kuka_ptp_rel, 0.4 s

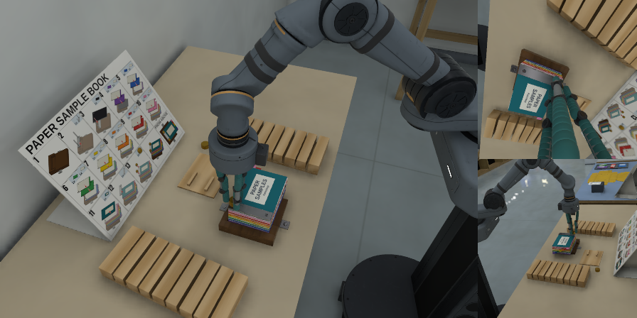R joints -9 -7 45 96 -13 46 -139, 604 130 99, 0 -1 -100, 59 81 -1, 23. Torso joints 845. Base. Camera 514 709 832, 9 -69 -72, -99 -13 0

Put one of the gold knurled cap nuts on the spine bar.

PTP_REL {A1 -4.74, A2 6.60, A3 0.23, A4 -0.14, A5 -0.15, A6 0.15, A7 41.18}
GRIP(0.4)
